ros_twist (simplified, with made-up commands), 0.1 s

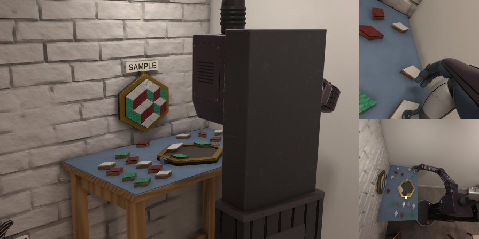R 460 -487 73, 0 0 -100, 86 -51 0, 48, tips 12 9 104, 19 70 105, 6 70 105, -8 33 55, -18 33 50. Base. Camera -828 721 494, 82 -53 -21, -54 -84 0

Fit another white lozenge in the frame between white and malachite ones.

twist: {linear: {x: 0.111, y: -0.062, z: -0.028}, angular: {x: 0.00, y: 0.00, z: 0.17}}
gripper: {position: 0.048}
thumb: {thumb_x: 0.000, thumb_y: 0.000, thumb_z: 0.000}
index: {index_x: 0.000, index_y: 0.000, index_z: 0.000}
middle: {middle_x: 0.000, middle_y: 0.000, middle_z: 0.000}
ring: {ring_x: 0.000, ring_y: 0.000, ring_z: 0.000}
little: {little_x: 0.000, little_y: 0.000, little_z: 0.000}
cmd_vel: {linear: {x: 0.000, y: 0.000}, angular: {z: 0.00}}
